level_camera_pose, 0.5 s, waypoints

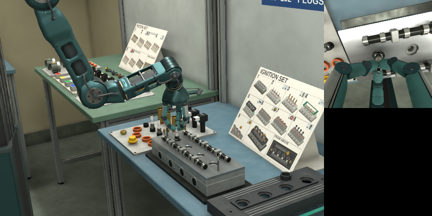R 19 598 1525, -1 100 -1, -23 -1 -97, 5, tips 0 -9 149, 9 5 150, -11 7 151. Base. Camera 715, -2 33 95, 100 6 0
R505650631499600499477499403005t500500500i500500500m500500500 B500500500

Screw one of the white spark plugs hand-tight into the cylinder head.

R504649631500600500433500426006t500499500i501500500m499500500
